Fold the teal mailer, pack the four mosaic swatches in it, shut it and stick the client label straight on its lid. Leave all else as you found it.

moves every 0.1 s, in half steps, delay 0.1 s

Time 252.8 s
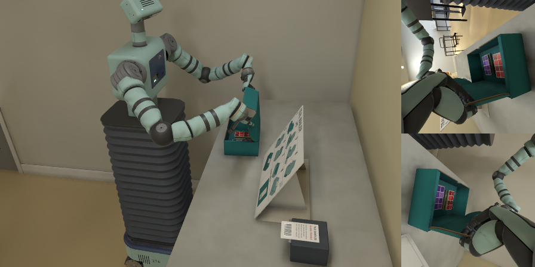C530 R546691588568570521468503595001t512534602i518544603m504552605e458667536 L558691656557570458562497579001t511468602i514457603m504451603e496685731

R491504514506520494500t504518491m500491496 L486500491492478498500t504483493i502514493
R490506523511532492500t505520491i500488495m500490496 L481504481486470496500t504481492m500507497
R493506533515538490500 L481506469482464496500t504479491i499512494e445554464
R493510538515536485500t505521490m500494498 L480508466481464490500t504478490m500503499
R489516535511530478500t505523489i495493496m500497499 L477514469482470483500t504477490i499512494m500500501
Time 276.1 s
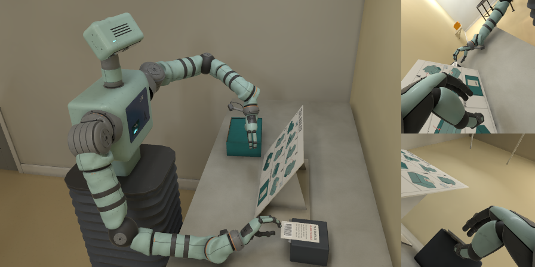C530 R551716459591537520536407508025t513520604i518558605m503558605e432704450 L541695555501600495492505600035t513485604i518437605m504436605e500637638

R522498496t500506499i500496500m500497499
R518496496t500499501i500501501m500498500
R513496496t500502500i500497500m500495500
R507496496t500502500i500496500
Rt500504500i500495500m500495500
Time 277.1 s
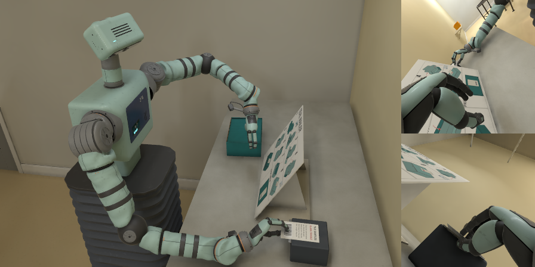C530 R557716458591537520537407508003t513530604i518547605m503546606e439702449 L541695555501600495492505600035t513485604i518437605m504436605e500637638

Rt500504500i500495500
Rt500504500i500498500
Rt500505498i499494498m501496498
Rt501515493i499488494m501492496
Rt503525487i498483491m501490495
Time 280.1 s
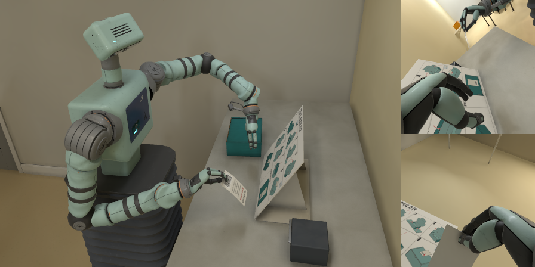C530 R512685487591535523539410482000t514536603i518543605m505542605e393706472 L541695556501600495492505600035t513485604i518437605m504436605e500637639

B496532503
R502496513 B495540504
B494547504
B493554504
B492559505
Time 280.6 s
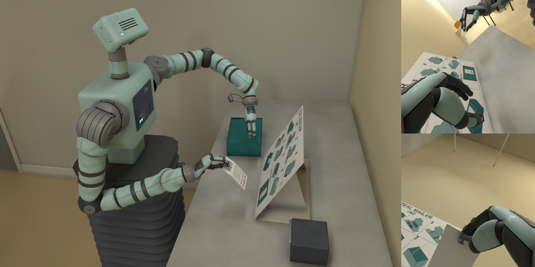C530 R515685511590535524540410483000t514536603i518543605m505542605e395706491 L543695579501600495490505599035t513485604i518437605m504436605e500637659

B491562506
B491565506
B491567505
B491566505
B492564506
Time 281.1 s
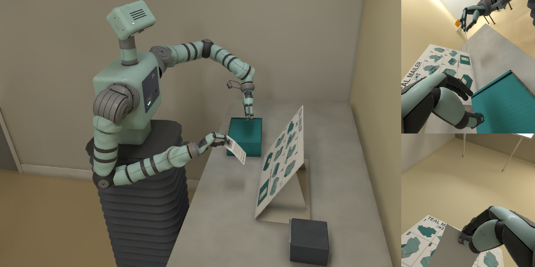C530 R518685549590535526540410484000t514536603i518543605m505542605e398706526 L545695618501600495488505599035t513485604i518437605m504436605e500637696

B492562505
B492558505
B493553505
B494546504
B495538503
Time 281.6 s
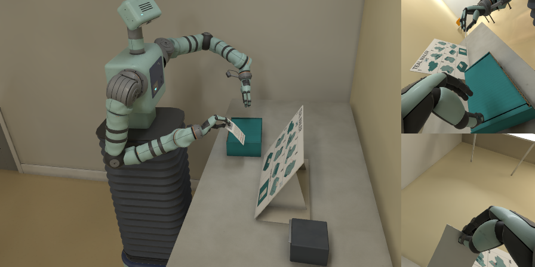C530 R520685584589535528540410485000t514536603i518543605m505542605e401706558 L545695654501600495487505599035t513485604i518437605m504436605e500637731

B496530502
B497521502
B499511501
hold
hold
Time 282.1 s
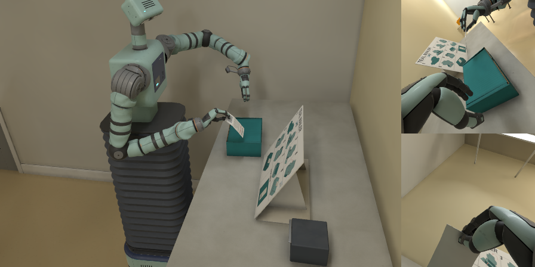C530 R521685597589535528540410485000t514536603i518543605m505542605e402706573 L546695667501600495486505599035t513485604i518437605m504436605e499637746

hold
hold
hold
hold
hold
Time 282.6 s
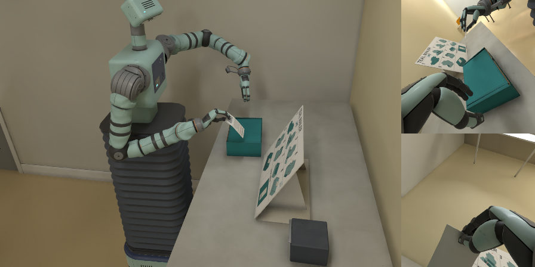C530 R521685596589535529540410485000t514536603i518543605m505542605e402706573 L546695666501600495486505599035t513485604i518437605m504436605e499637746

hold
hold
hold
hold
hold
hold
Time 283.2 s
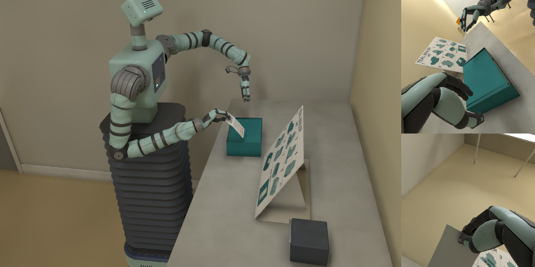C530 R521685596589535529540410485000t514536603i518543605m505542605e402706573 L546695666501600495486505599035t513485604i518437605m504436605e499637746

Re501500493
hold
Re503500486
hold
Re505500476
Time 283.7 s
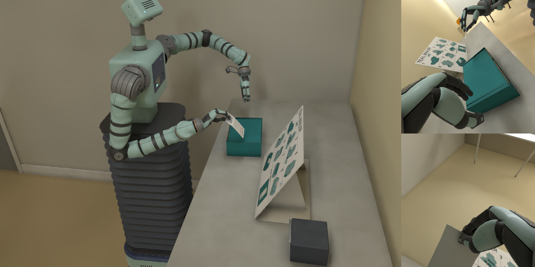C530 R521685596589535529540410485000t514536603i518543605m505542605e403706571 L546695666501600495486505599035t513485604i518437605m504436605e499637746

Re511498454
R512500519e532502458 L504498490500502500500
R533504553498498501500e559510486 L511500476502506499500
R548506573494496500500e580512494 L517504469504508500500
R550506577494496500500e592508487 L521504467503508501500
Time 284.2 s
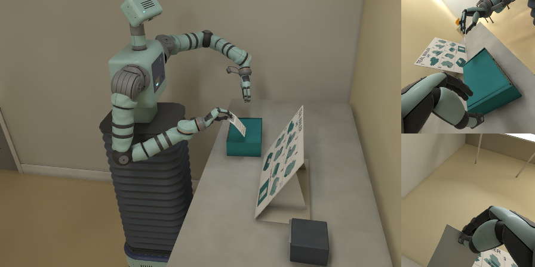C530 R524686602589535529540410486000t514536603i518543605m505542605e410707564 L547695663501600495488505599035t513485604i518437605m504436605e501638744

R545510570494498502500e590502486 L521502467502508499500
R538516555494498502500e579498491 L517500469504508498500
R528520536e554496495 L514500470504506498500
R516528513e527496497 L514500470502506499500
R507522501 L510500478
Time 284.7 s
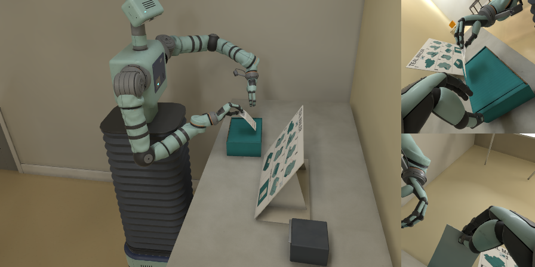C530 R537690618588537528541409491000t514536603i518543605m505542605e431708563 L553697655500600498495502600035t513485604i518437605m504436605e509641734

R501508497 L502498490502502499500
R499500498
hold
hold
R496502500
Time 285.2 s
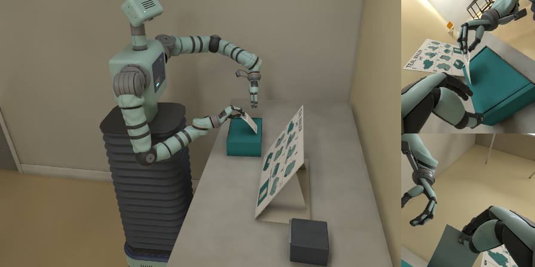C530 R538694619588537529541409491000t514536603i518543605m505542605e433707562 L555697652500600499498501600035t513485604i518437605m504436605e511641731

R496512500
R492518501
R487516501
R486514502 L498498496
R486514502 L498498494
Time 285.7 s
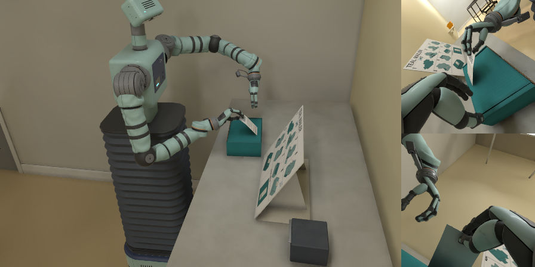C530 R537697619588537529541409491000t514536603i518543605m505542605e431707562 L555697652500600499498501600035t513485604i518437605m504436605e511641731

R485516500 L499502472
R487516499 L500508437
R489516500 L496512424
R488518498 L492510430
R489518500 L486506441
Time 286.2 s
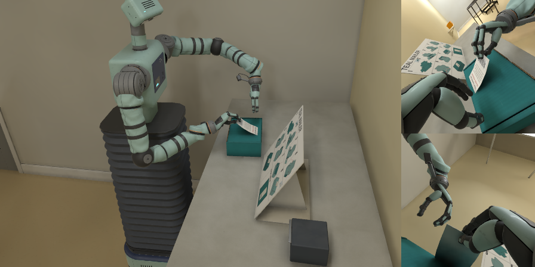C530 R534702620588537529541409491000t514536603i518543605m505542605e429707561 L555700641500600500498500600035t513485604i518437605m504436605e515644722

R490518502 L482504447
R492516501501500508500 L480506452497500499500
R494516500502500521500 L479510455
R497512499504500531500e479506522 L478512459
R501510497506500534500e497502508 L476512463
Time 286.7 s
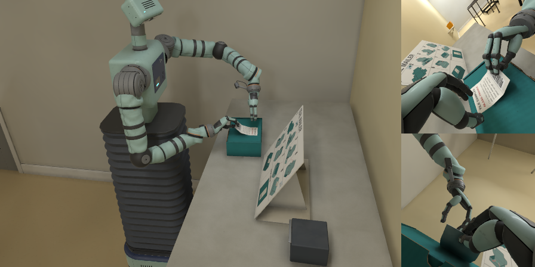C530 R532708620585544529548413490000t514536603i518543605m505542605e426708562 L551703627500600499498501600035t513485604i518437605m504436605e518646713

R500506500505500526500 L480508474
hold
R496498502
hold
hold
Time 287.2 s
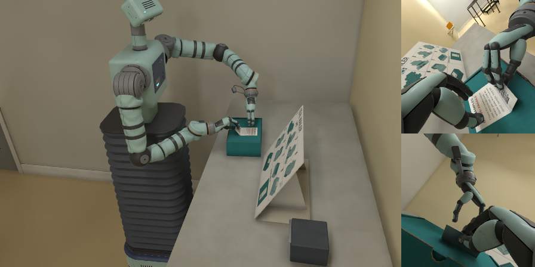C530 R532711620576558530563423488000t514535603i518542605m505542605e426708563 L547705621500600499498501600035t513485604i518437605m504436605e518647709

L487510495
L472530486e500512489
L474534485
L486524493
L494518500
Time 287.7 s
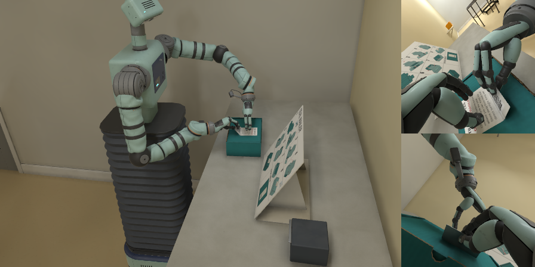C530 R532711620576557530563423488000t514535603i518542605m505542605e426708563 L544710619500600499498501600035t513485604i518437605m504436605e518649708

L496516502
L497512499
hold
hold
hold
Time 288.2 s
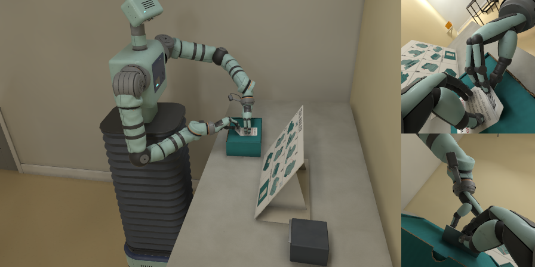C530 R532711620576557530563423488000t514535603i518542605m505542605e426708563 L543714619500600499498501600036t513486604i518437605m504436605e518652707

L498506501
L498508501i500499500
L496510502m499500501
hold
hold
L499512503t500498500m500499501
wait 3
R502492499t503516493i499488494m499494496 Lt500497500
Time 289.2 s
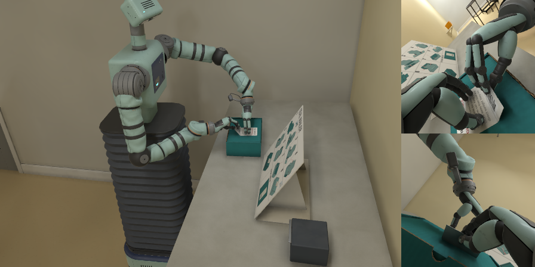C530 R532711620576557530563423488000t514535603i518542605m505542605e426708563 L543714618500600499498501600037t512486604i518436605m503437605e518652707

R506488498t501505498i500496498m500498499
R506488498t500499500i501501500m500501500
R504490498t501500500 L499510503
Rt501500500m500501500 Lm500498501
Rt501500499i500501500m501502500 Lt501497501
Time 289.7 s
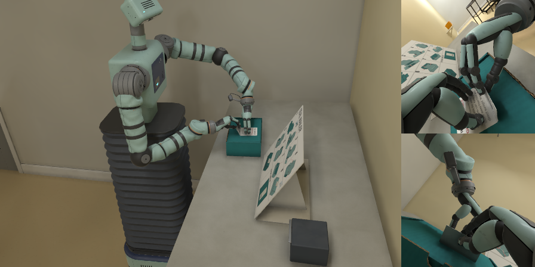C530 R533709620576558530563423488000t513533604i518544605m504543605e428708563 L543714618500600499498501600037t512486604i518436605m503437605e518652707

Rt501496499i500507500m501507500 Li500501500
Rt500494500i500508500m500508500
Rt500493500 Lt500497500m500499501
Rt500493501m499503501
hold
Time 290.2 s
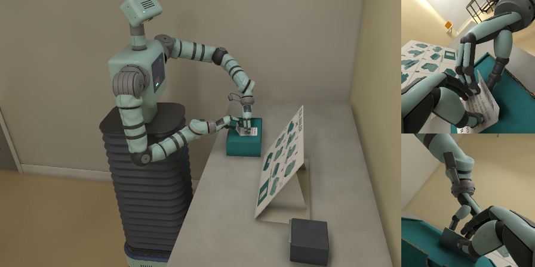C530 R533709620576557530563423488011t513527603i518551605m505551605e428708563 L543714619500600499498501600035t513485605i518437605m503436605e518652707

Rt500496501m499501500
R497498499t500497501
R494498500
R489496500t500499501 Lt501497499
R486496502t500501500
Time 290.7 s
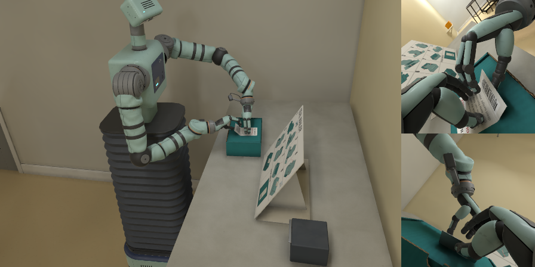C530 R532709620576557530563423488018t512521605i518552605m503552605e427708563 L543714619500600499498501600036t513485605i518437605m503436605e518652707

R477494503t501503500 Lm500499501
R469492504t502504499
R465492504t503504499 Li500499500
R469492504t504505499 Lt498499500
R480494504 Lt497501501
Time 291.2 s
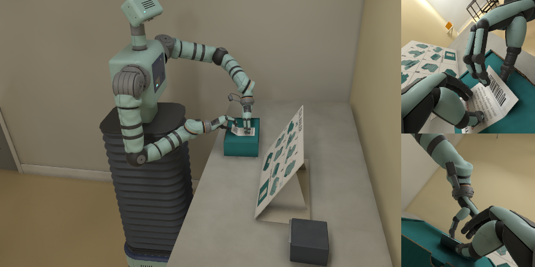C530 R527709620576557530563423488018t510521605i518552605m503552605e422708563 L543714618500600498498502600032t515482604i518437605m504438605e518652707

Rt503504499 Lt496502501m499497502
hold
Lt495503501m499496502
R497496499501500502500t504503499
R499496498501500513500t504503500 Lt495504500
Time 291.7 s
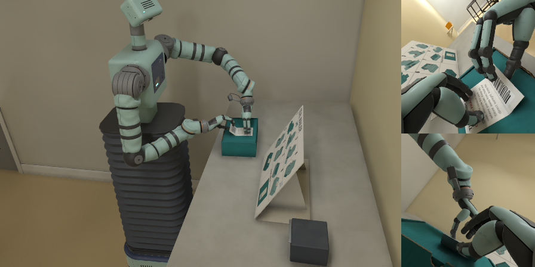C530 R525708621576557530563423488015t511524604i518552605m503552605e420708563 L542714618500600499498501600032t515482604i518436605m504438605e518652707

R504496498504500524500e524498485 Lt494505500m499495502
R506496500506500530500 Lt494506500
R506498500504500531500t499501500 Lm500495501
R506498500504500531500 Lt495506500m500494501
R506498500504500531500 L502514504t495506500
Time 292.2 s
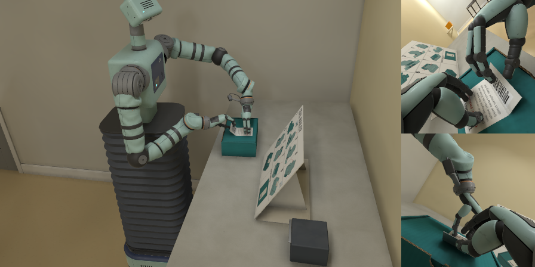C530 R525709621563571533577438485013t514527604i518552605m503552605e426708561 L542714618500600498498502600033t513483604i518436605m503438605e518652707

R506500500504500531500 Lt495507500
R506500500503500529500e531500507 Lm500494502
R504500500503500529500t500499500e537496500 Lt495508500
R504498500505500528500e538494497 Lm500493502
R502498499503500518500 Lt495508501
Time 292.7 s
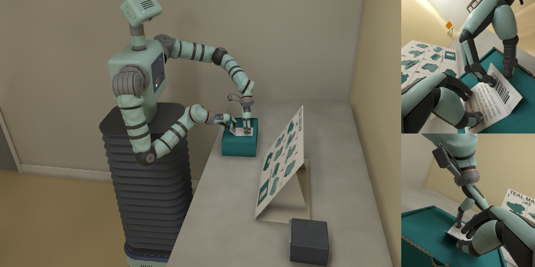C530 R525710621541584536591463483013t513527604i518552605m503552605e434707562 L542714618500600499497501600033t513483604i518436605m503437605e518652707

Lt496508501
Li500501500
Lm501493502
hold
Lt496508500i500499500
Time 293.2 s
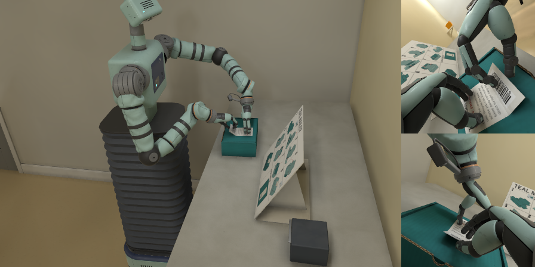C530 R525710621534586537594471483013t513526604i518552605m503552605e437707563 L542714618500600499497501600035t512484604i518437605m503436605e518652707

R503498501 Li500499500
R505498502 Lt496509500
hold
Lm500493502
hold
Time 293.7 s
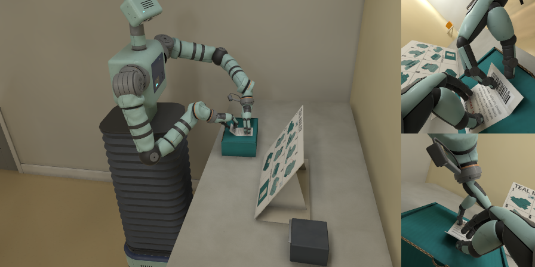C530 R526710621534586537594471483013t513526604i518552605m503552605e437707563 L543714618500600498497502600036t512485604i518436605m504436605e518652707

hold
R494488502e509496485 Lt497507501
R488478503497496499500t500499500i500502500m500502500e520492474
R492478501490486496500e525490466 Lt498507501m499493502
R496484500482474494500t500497500i500503500m500503500e530484457
R498488501477466492500t500497500i500503500m500503500e536476446 L502514504m499494502
